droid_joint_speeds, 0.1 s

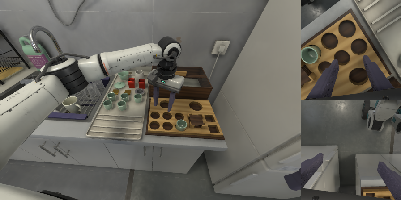R joints 6 108 18 136 120 -92 49, 270 -320 1000, 0 0 -100, 0 100 0, 128. L joints 86 14 -81 74 -97 97 -137, 525 49 888, 1 0 -100, 28 96 0, 58. Torso joints 307. Base. Camera 150 19 1280, 70 17 -69, 23 -97 0

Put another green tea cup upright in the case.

[0.00, 0.00, 0.00, 0.00, 0.00, 0.00, 0.00, 0.00, -0.02, 0.30, 0.01, -0.23, -0.03, -0.05, 0.13, 0.55, 0.000, 0.000, 0.000, 0.00]
